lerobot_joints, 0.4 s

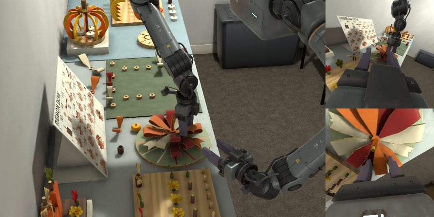R joints 73 5 -119 99 -61 -21 46, 293 4 82, -2 2 -100, -69 -73 0, 46. L joints -7 76 -52 99 16 59 43, 317 284 221, 33 -95 -1, -95 -33 -1, 49. Torso joints 736. Base. Camera 838 1339 1255, -26 -76 -60, -94 34 -2
{"right_j1.pos": 72.6, "right_j2.pos": 5.0, "right_j3.pos": -118.8, "right_j4.pos": 99.1, "right_j5.pos": -61.4, "right_j6.pos": -20.7, "right_j7.pos": 46.2, "right_grip.pos": 49, "left_j1.pos": -7.4, "left_j2.pos": 76.3, "left_j3.pos": -51.9, "left_j4.pos": 99.2, "left_j5.pos": 15.8, "left_j6.pos": 59.2, "left_j7.pos": 43.1, "left_grip.pos": 52, "t1.pos": 735.8, "forward.pos": 0.0, "left.pos": 0.0, "turn_left.pos": 0.0}

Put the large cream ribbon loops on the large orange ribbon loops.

{"right_j1.pos": 78.2, "right_j2.pos": 8.6, "right_j3.pos": -116.4, "right_j4.pos": 107.2, "right_j5.pos": -65.0, "right_j6.pos": -18.3, "right_j7.pos": 50.6, "right_grip.pos": 49, "left_j1.pos": -7.4, "left_j2.pos": 76.3, "left_j3.pos": -51.9, "left_j4.pos": 99.3, "left_j5.pos": 15.8, "left_j6.pos": 59.2, "left_j7.pos": 43.1, "left_grip.pos": 52, "t1.pos": 735.4, "forward.pos": 0.0, "left.pos": -0.1, "turn_left.pos": 0.0}
